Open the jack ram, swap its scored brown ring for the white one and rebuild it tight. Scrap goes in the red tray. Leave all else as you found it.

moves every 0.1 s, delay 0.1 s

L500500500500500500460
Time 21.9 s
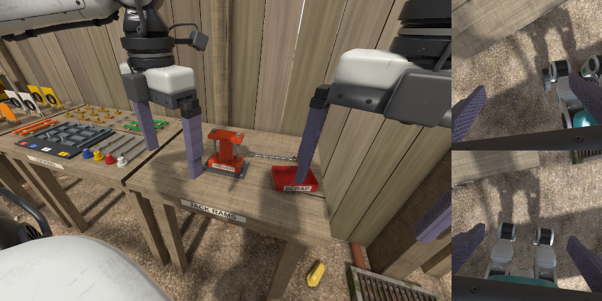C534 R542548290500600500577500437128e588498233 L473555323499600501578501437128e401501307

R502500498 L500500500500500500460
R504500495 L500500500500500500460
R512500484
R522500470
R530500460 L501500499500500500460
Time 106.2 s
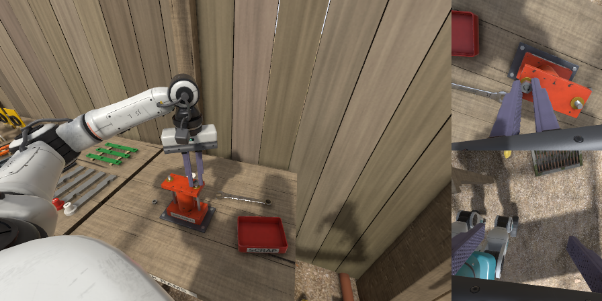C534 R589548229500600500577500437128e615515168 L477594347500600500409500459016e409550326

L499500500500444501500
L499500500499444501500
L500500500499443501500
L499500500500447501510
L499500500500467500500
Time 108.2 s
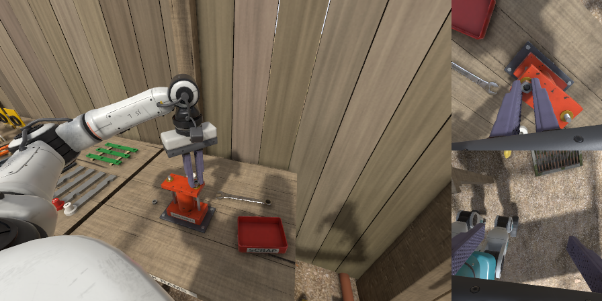C534 R589548229500600500577500437128e615515168 L477595347500600500414500449016e409550326

L500500500500484500500
L500500500500471500500
L500500500500465501500
L500500500500466501500
L500498500500479500500
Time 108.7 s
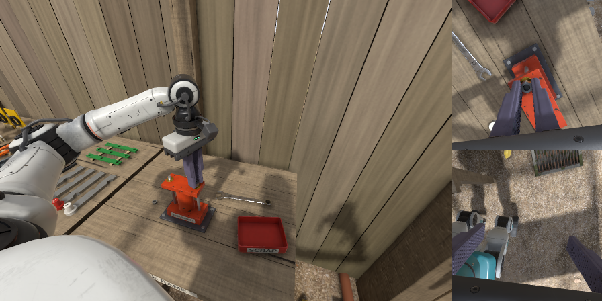C534 R589548229500600500577500437128e615515168 L477595347500600500449500414016e409551327

L500496500
hold
hold
hold
L500498500
L500495499
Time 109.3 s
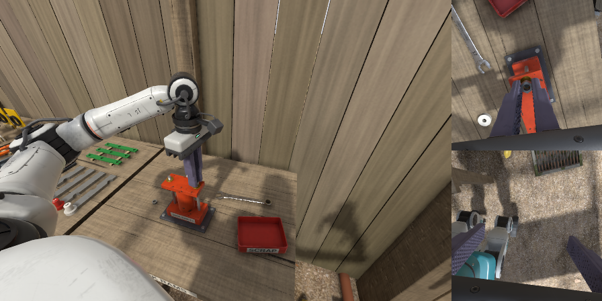C534 R589548229500600500577500437128e615515168 L477593347500600500454500411016e409550327

L501489498500502500500
L503484495500507500500e503493503
L507492485500518500500e503491503
L511507475500528500500
L513525471500533500500
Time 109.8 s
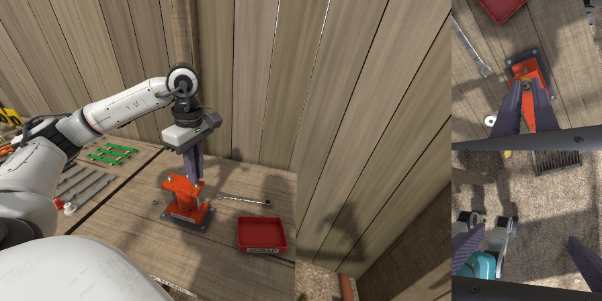C534 R589548229500600500577500437128e615515168 L480589342500600500438500422016e411548328

L513540472499533500500
L512550475499530499500
L510554478500526499500
L509553480500523499500
L508549482500520499500
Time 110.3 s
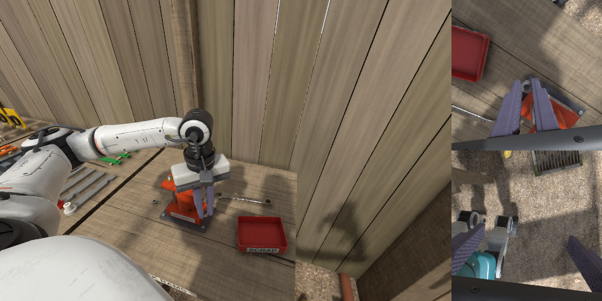C534 R589547229500600500577500437128e615514168 L486614328500600500405499468016e412556327

L506537487500514499500
L503524492500508500500
L501513497500504500500
hold
hold
